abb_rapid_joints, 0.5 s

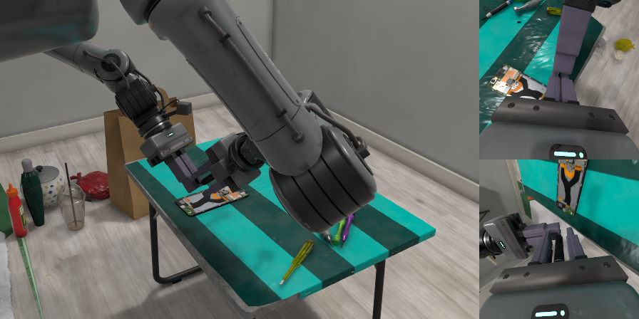R joints 7 43 -37 106 -60 -8 -73, 321 -93 106, -2 73 -68, 3 -68 -73, 30. L joints 41 32 -89 102 -30 -16 -139, 320 -62 90, 2 -69 -72, -100 -3 0, 6. Torso joints 159. Base. Camera -357 -696 637, 70 53 -47, 61 -79 0
T_ROB_R: MoveAbsJ [7.3,43.1,-37.2,105.7,-59.9,-7.6,-72.7], vmax, fine, tool0;
T_ROB_R: g_MoveTo 30.3;
T_ROB_L: MoveAbsJ [41.3,32.4,-88.8,102.3,-29.7,-16.4,-138.5], vmax, fine, tool0;
T_ROB_L: g_MoveTo 6.2;
Set_torso [158.6];
Set_base [0.0,0.0,0.0];

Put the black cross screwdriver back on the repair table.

T_ROB_R: MoveAbsJ [6.9,46.9,-34.8,108.8,-61.3,-5.0,-70.5], vmax, fine, tool0;
T_ROB_L: MoveAbsJ [41.3,32.2,-88.8,102.2,-29.7,-16.4,-138.5], vmax, fine, tool0;
T_ROB_L: g_MoveTo 0.0;
Set_base [0.1,0.2,0.0];
